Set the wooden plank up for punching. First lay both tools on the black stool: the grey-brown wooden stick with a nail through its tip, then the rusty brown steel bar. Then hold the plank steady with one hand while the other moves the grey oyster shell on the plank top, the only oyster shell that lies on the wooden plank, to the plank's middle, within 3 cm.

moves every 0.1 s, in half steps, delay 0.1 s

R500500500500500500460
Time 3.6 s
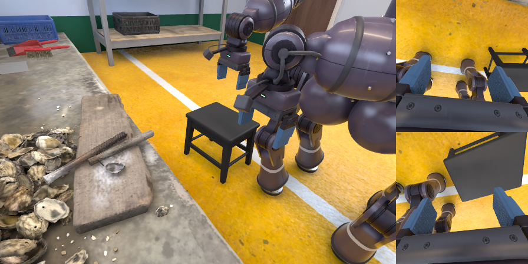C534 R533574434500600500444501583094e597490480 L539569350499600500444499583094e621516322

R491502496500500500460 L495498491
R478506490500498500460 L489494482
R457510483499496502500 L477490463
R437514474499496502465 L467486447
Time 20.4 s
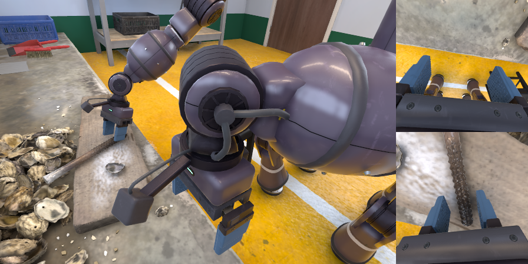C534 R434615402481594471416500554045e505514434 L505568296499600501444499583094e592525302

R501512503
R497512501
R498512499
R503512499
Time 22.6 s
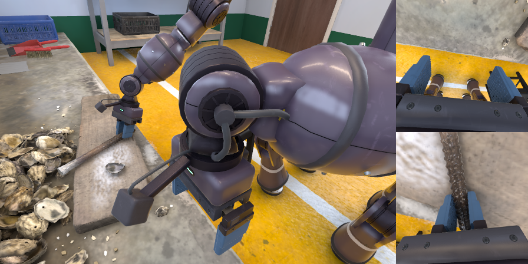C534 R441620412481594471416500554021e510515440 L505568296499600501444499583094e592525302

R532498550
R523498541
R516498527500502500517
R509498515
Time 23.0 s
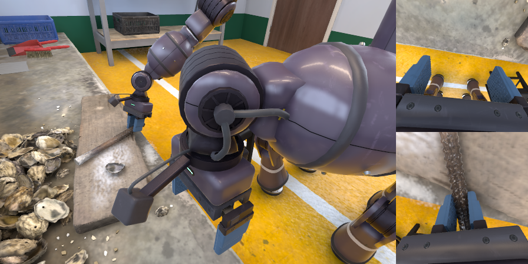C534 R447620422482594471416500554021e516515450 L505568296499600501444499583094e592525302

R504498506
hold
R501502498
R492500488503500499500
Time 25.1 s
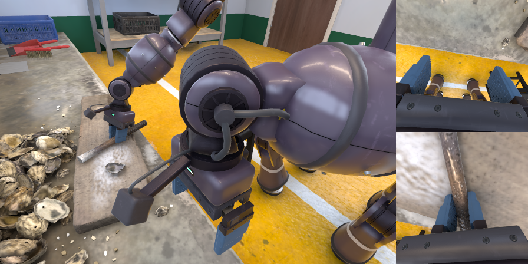C534 R436620405485596477416500555021e503514428 L505568296499600501444499583094e592525302

hold
R500484500
R500464500
R495434502
R502414505499500502500
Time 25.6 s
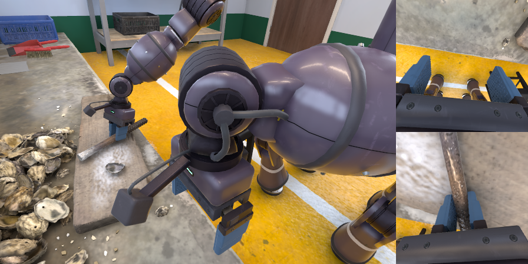C534 R436616405486596477416500555021e504514433 L505568296499600501444499583094e592525302

R525424518499506502500e529476606
R548444529499516502500e543480599
R569470541498526499500e559490587
R581486548498534499500e572500577
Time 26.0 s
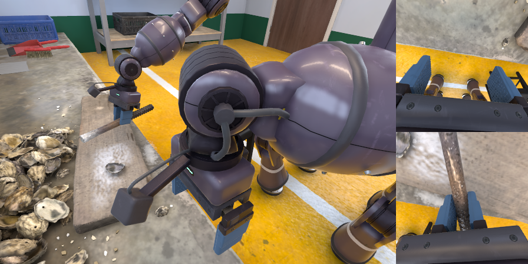C534 R443603409483596479421500562021e511510454 L505568296499600501444499583094e592525302

R586494553500538500500
R584496552499538502500
R584496552499538502500
R589500552500538500500
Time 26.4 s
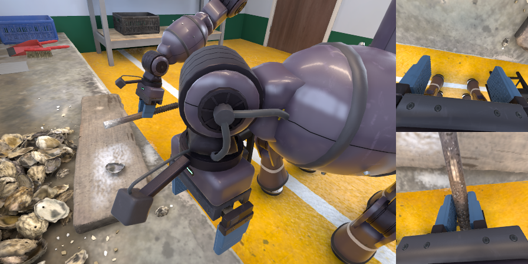C534 R461602420478596484441500581021e528510468 L505568296499600501444499583094e592525302

R587498551500538500500
R587498551500538500500
R588498553500538500500
R589500552500538500500
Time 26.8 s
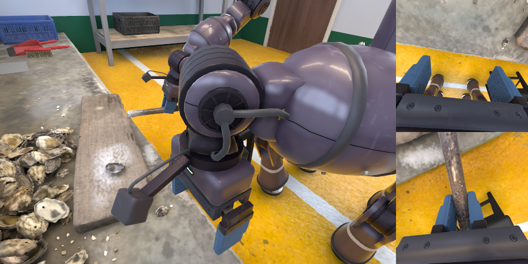C534 R480602431474596491467500594021e550511475 L505568296499600501444499583094e592525302

R589498552500538500500
R589498552500538500500
R589498552500538500500
R589498552500538500500
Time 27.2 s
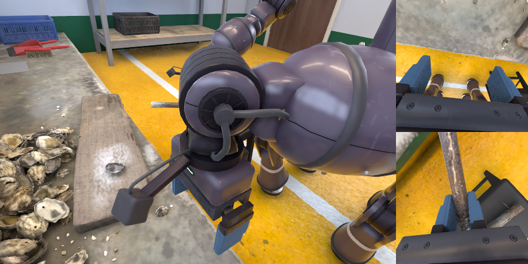C534 R498603442472596498495500600021e572510475 L505568296499600501444499583094e592525302

R589498552501538498500
R590498552501538498500
R589498550500538500500
R590498552500538500500
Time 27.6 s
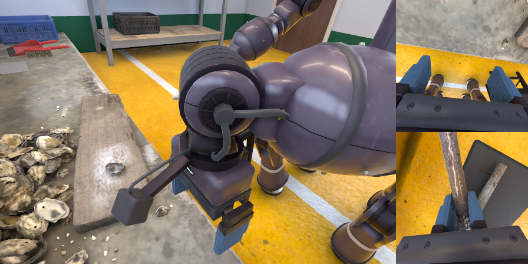C534 R517603453474596506524500597021e593506471 L505568296499600501444499583094e592525302

R589500552500538500500
R588502549500538500500
R579514543500536500500
R565530536500532500500
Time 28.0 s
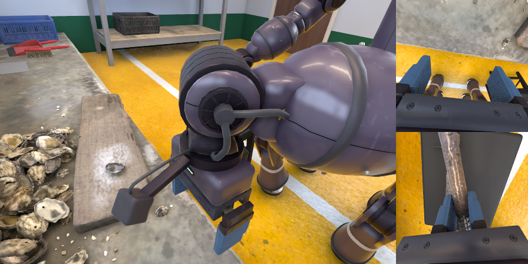C534 R536604463476596513551500586021e609501464 L505568296499600501444499583094e592525302

R537552521500530500500
R516564507500528500500
R503560499500518500500
R501546498
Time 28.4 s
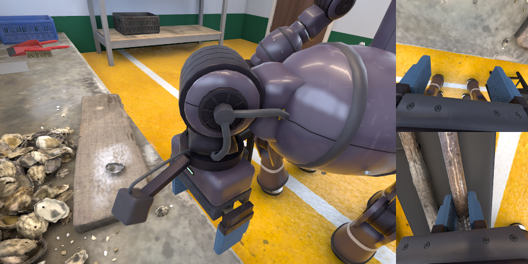C534 R542616467480596518568501573021e610506455 L505568296499600501444499583094e592525302

R498530499e476516500
R501518498e482508510
R501506498e490504507
Re497502503
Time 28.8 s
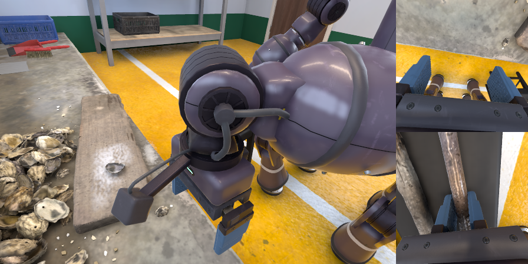C534 R543623467480596518569500573021e605510454 L505568296499600501444499583094e592525302

hold
R500496500
hold
R500498500
R500502500
R500496500
hold
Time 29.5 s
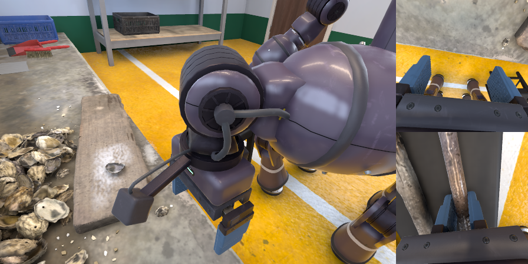C534 R542623467480596518568501573021e605510454 L505568296499600501444499583094e592525302

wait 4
R500500500500500500522
hold
hold
hold
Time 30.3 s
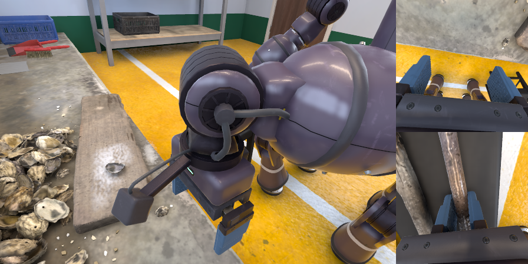C534 R542623467480596518568500573025e604510454 L505568296499600501444499583094e592525302

hold
hold
R500496500
R500482500
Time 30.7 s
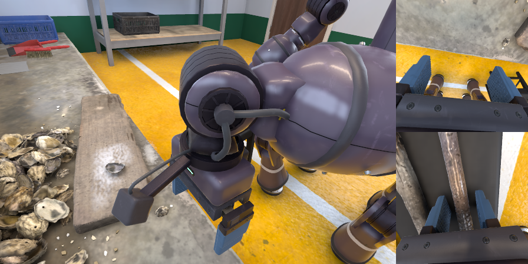C534 R542623467480596518568500573043e605510454 L505568296499600501444499583094e592525302

R500464500500498500500
R499440497500494500500
R497424497502488501500
R489426491502486501500
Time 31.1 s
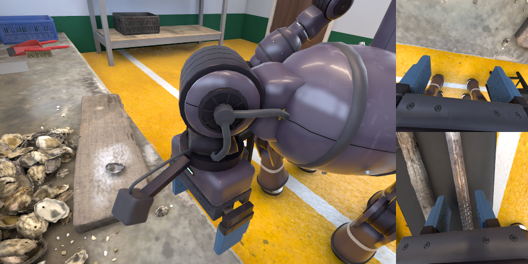C534 R542614467479596518566500575043e609506456 L505568296499600501444499583094e592525302

R476438480500484500460
R449460461499480502460
R430478446499476502460
R417492436499476502464
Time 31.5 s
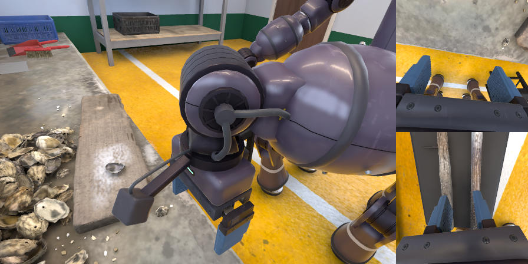C534 R535602461476596515556501583029e613501460 L505568296499600501444499583094e592525302

R416498433499476502500
R415500430500474500500
R417500431502474501500e431536506
R420502430501476503500
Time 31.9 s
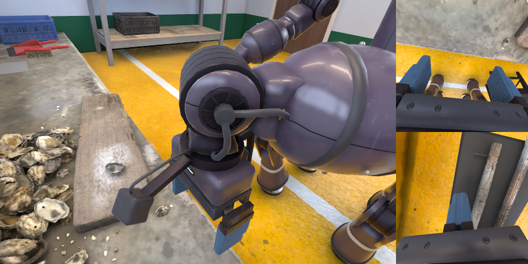C534 R517602447473596511539501592000e601508461 L505568296499600501444499583094e592525302

R425502424499476502500 L500500500
R430502417499474502500
R435502415500474500500
R441502412500476500500
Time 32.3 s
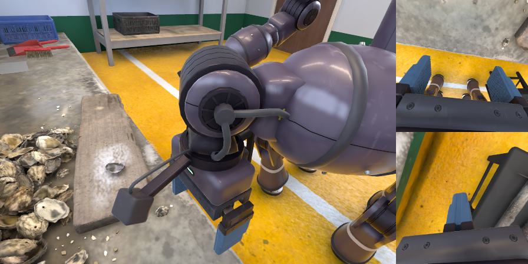C534 R502602431470595506521501598000e587516460 L505568296499600501444499583094e592525302

R446500407499476502500
R453500401499474502500
R457502401499476502500
R464502400499476502500
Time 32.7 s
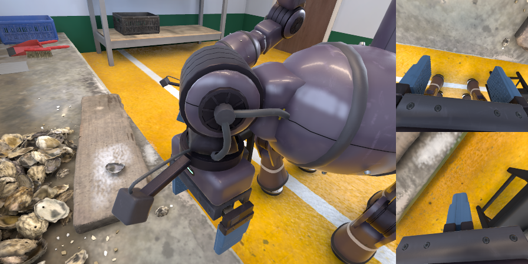C534 R491603411469595500503501600000e574522453 L505568296499600501444499583094e592525302

R470502398502474501500
R473502395502474501500
R476502394499476502500
R480502394499476502500
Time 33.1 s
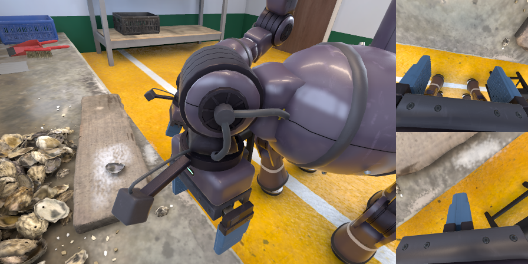C534 R484603389469595495485500599000e562527444 L505568296499600501444499583094e592525302

R481502392500476500500e442510454
R481500392500474500500e429504459
R481500397499474502500e422500460
R482502395499476502500e428498451
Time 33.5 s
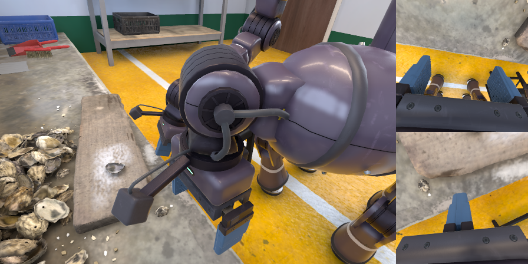C534 R480603366469594489467500594000e550530433 L505568296499600501444499583094e592525302

R482504395500476500500
R480506394500474500500
R478512400499476502500
R473528419500484500500
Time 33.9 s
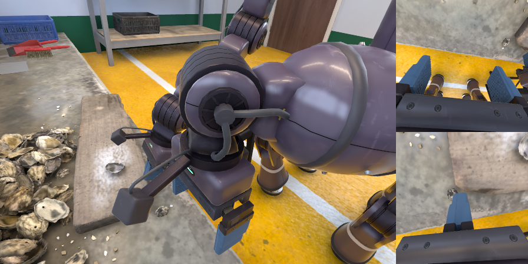C534 R476605344471594484450499587000e536529420 L505568296499600501444499583094e592525302

R473542444
R477540469498498499500
R484530486
R490516498
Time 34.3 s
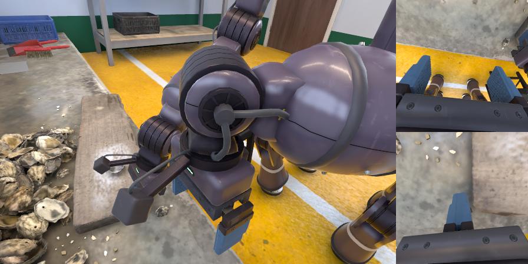C534 R470613333472594482446500584000e528526404 L505568296499600501444499583094e592525302

hold
hold
hold
R498516499
R496532498
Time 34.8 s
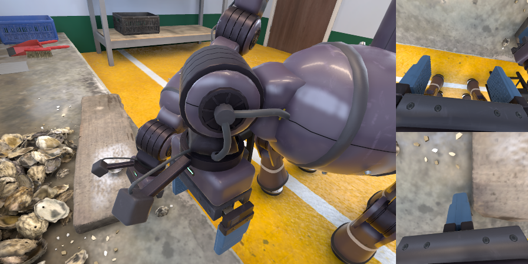C534 R470614333472594482446500584000e527526402 L505568296499600501444499583094e592525302

R498540499
R500540500
R498532505
R497522512
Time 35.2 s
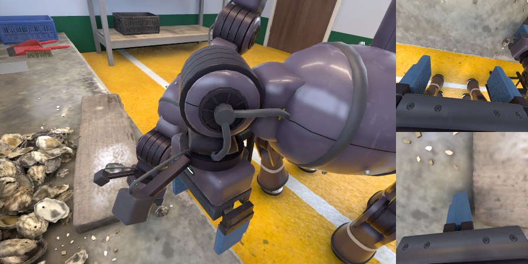C534 R469622333472594482446500584000e524523394 L505568296499600501444499583094e592525302

R505512522500498500500
R513502526500496500500
R522502539502494501500
R529502548504494500500
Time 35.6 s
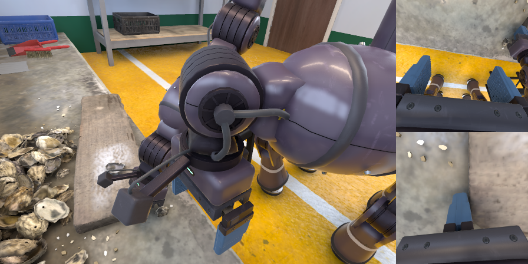C534 R470624336472594480444501583000e524524395 L505568296499600501444499583094e592525302

R532502550503492499500
R532502545500492500500
R532504550502492501500
R531504552504492500500
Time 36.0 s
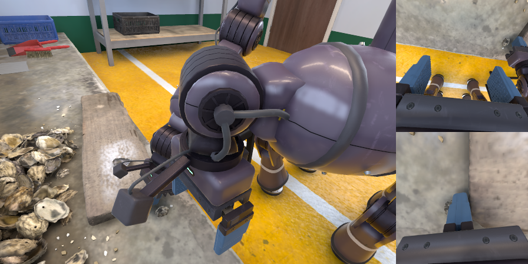C534 R476624344472594479440501580000e531527408 L505568296499600501444499583094e592525302

R530506549503492499500
R530506549503492499500
R528506546503494499500
R522506539503494499500
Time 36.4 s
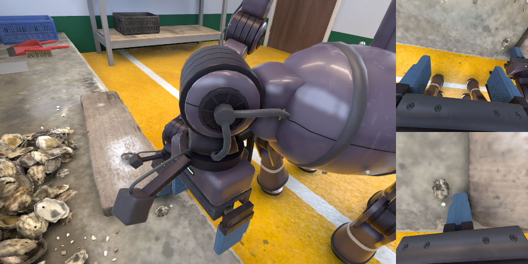C534 R483624352474594477436500577000e536529420 L505568296499600501444499583094e592525302

R512506527
hold
hold
R505506518
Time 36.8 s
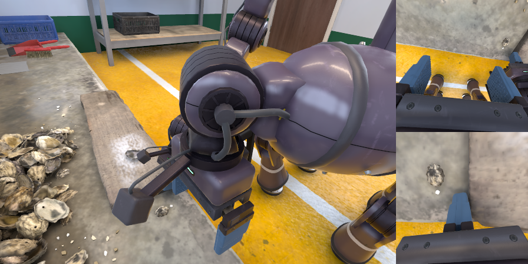C534 R486624356474594476434501575000e538529424 L505568296499600501444499583094e592525302

R509506524504498500500
R511506529
R509504524503498499500
R509498509502500501500e503498512
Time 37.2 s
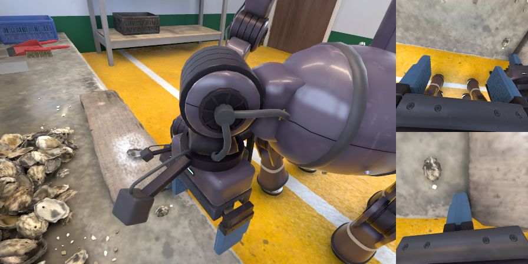C534 R487624359474594476433500574000e539529426 L505568296499600501444499583094e592525302

R509490495501502503500
R497472483498504505500
R481458480495506506500
R459450479494508508500
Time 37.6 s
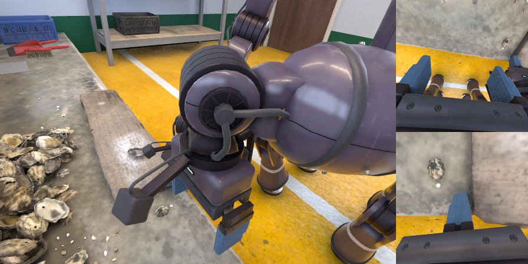C534 R487620357472593476434500575000e540529428 L505568296499600501444499583094e592525302

R440452477493510510500
R419470476492510512500
R404490480492512512500
R396502481490512513500
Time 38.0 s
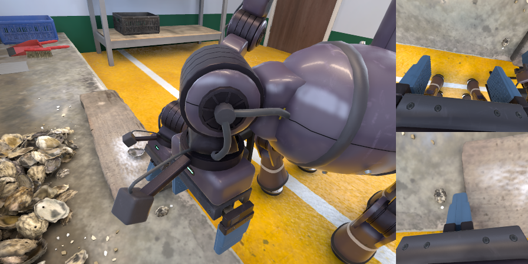C534 R473612352463589473440499580000e537529426 L505567296499600501444499583094e592525302

R400504483490512513500
R406504485492510512500
R416504486493508510500
R437502489494508508500
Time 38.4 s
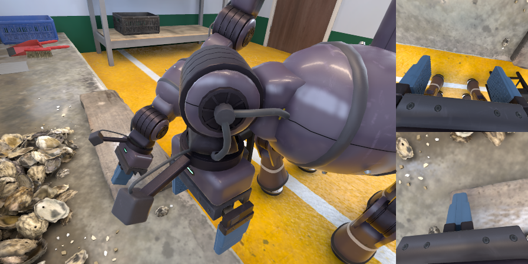C534 R452613349453583471447499585000e526526415 L505568296499600501444499583094e592525302

R461502493
R482500496499502502500
hold
R500500500
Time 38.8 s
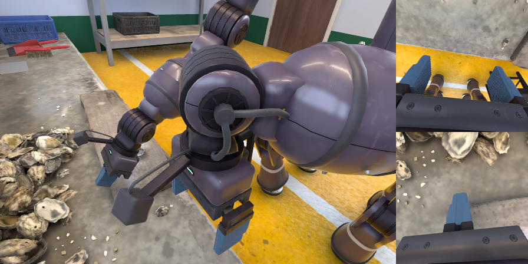C534 R444613348450581471449500586000e520524407 L505568296499600501444499583094e592525302

hold
R499502502
R494508508
R485518518
R481526522500498500500
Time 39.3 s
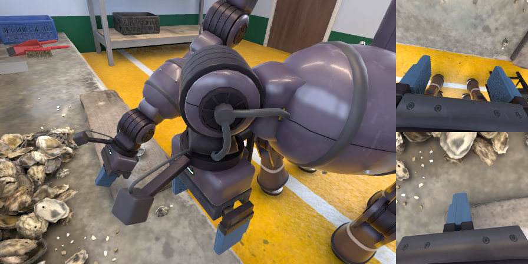C534 R443614349450581471449499586000e519523407 L505568296499600501444499583094e592525302

R483530523501498498500
R492530514502498496500
R504526506502498495500
R521518503506496492500
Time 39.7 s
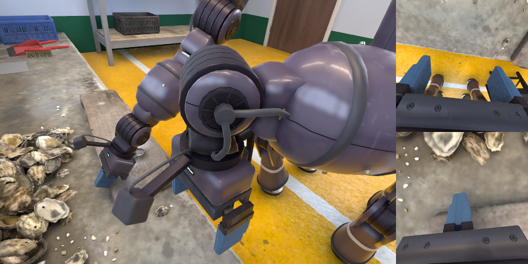C534 R441620352451582471448500585000e512520401 L505568296499600501444499583094e592525302

R535512505507496490500
R552516506508496486500
R561520506510494483500
R560520503514492480500
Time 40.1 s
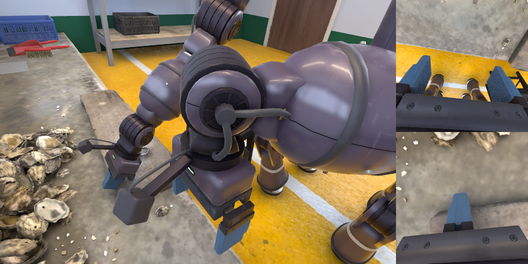C534 R447621353458587473445499584000e514520403 L505568296499600501444499583094e592525302

R563520502514492480500
R563516502514494480500
R560514503514492480500
R551510504513494482500
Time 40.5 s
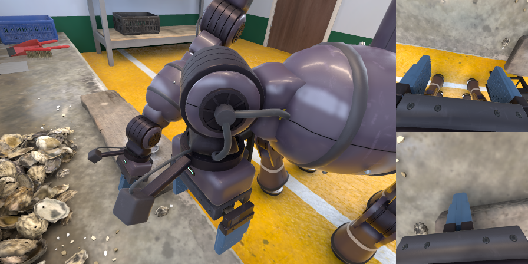C534 R458624353471594480441499581000e517522407 L505568296499600501444499583094e592525302

R541506501509494484500
R529506500
hold
hold
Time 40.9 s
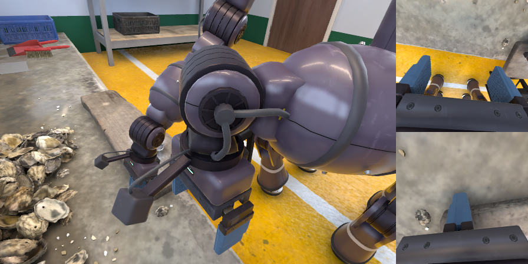C534 R464624353479596484438499578000e519523408 L505568296499600501444499583094e592525302

hold
Le502500492
Le501498478
Le502494468
R510504502 L501502503e502494468
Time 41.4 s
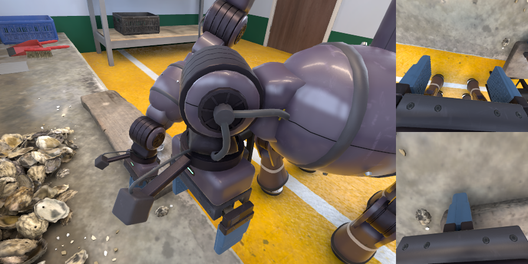C534 R464624353479596484438500578000e519523408 L505568296499600501444499583094e592525300

R518504504 L502508514498504504500e509500484
R523504506501498498500 L503516532498508510500
R525504507e507504519 L505526553497514516500
R521502503501498498500e505502513 L508536570494520522500
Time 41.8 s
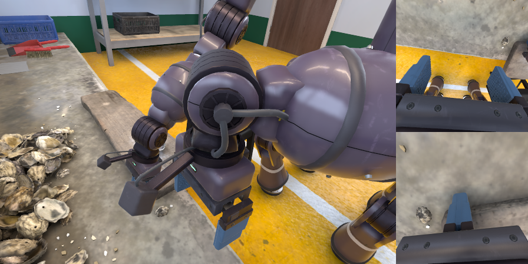C534 R466624353479596484437500578000e520524410 L505569299496600500447498585094e594525296

R506496496501500498500e499500502 L509542581493522525500e536510499
R495484491502506496500e496500498 L510542588493522525500e531506481
R491460491502510495500 L511544586493522525500e527504490
R495448498502510496500 L509540581494522523500e518502495
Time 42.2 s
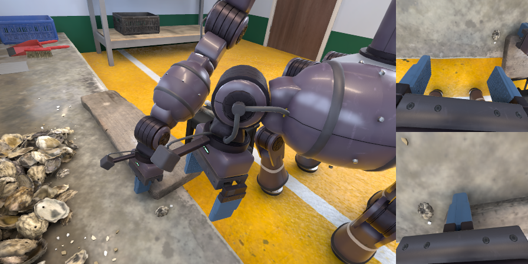C534 R467623353480597485438500578000e520524411 L507578315479598497461495592094e601527297

R499466502 L506524549497514516500e497494472
R500490500501502498500 Le479484449
Le469478442
Le466474445
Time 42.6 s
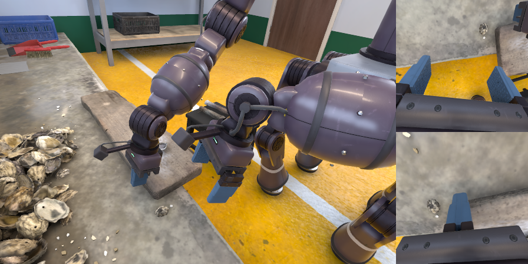C534 R466616352482597486442500581000e520524416 L508583327467594496471494596094e601526292

L501502498e462472448
Le461470451
Le459468455
R502498501500500500540 L500502500500500500500e458468461
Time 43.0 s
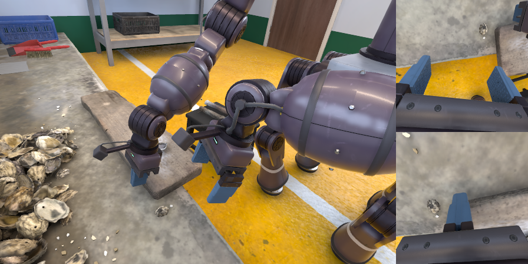C534 R466616352482597486442500581000e520524416 L508583327467594497471493596094e594520281

R503480512503506499540 L503514528497508507500e474486490
R506456531503512497540 L508532563494518517500e494510528
R507456561502516495540 L510540588493522525500e507524552
R512472585503516493540 L509542590492524527500
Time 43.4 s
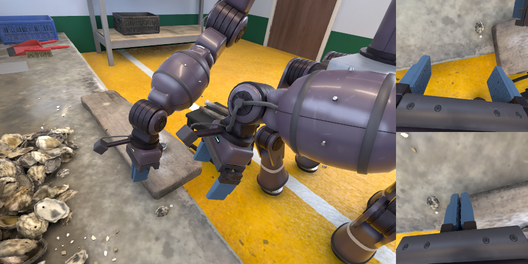C534 R467611355482598489445500584010e521525421 L509586333462592497477494597094e588517279

R515486602504518491540 L511542591493524525500
R517488607504520491533 L511542591495524526500
R517490607503520493500 L505546586495522526500
R517492607505520494500 L497556578494518523500e496514582
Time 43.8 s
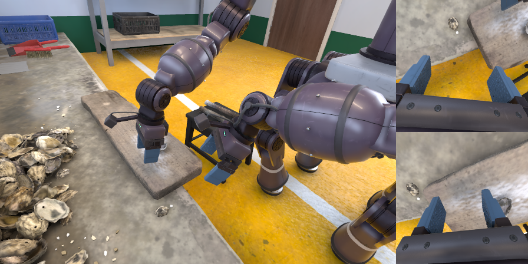C534 R470606375487599493457500590068e526524438 L511595352445583500495497600094e590523293

R517504587505514494500 L485562557496512514500e481504584
R517520565502508496500 L473566534e470494585
R517532541501504498500 L470562517499500502500e467488582
R516536523 L477550512
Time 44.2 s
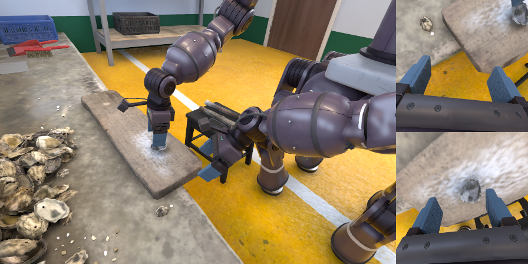C534 R473607393490599497466500594072e532521450 L508608364436577503505500600094e587524310

R508526506 L487536505500500500500
L494526499
R502502501 L498518499
hold
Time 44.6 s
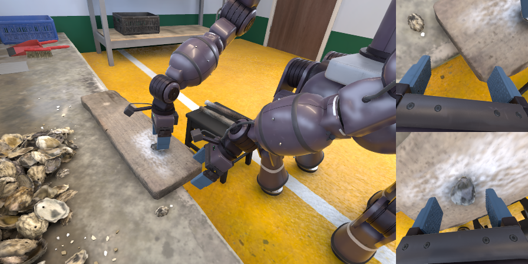C534 R475612396490599497467499594072e533522449 L505617366436577503505500600094e582521323

hold
hold
hold
hold
Le490496493
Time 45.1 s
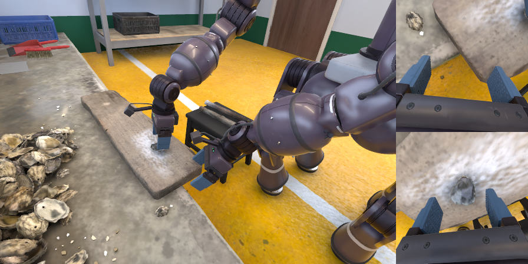C534 R475612396490599497467499594072e533522450 L505618366436577503505500600094e582521325

Le480492491
L500500500e477490492
Le480490495
Le482490496
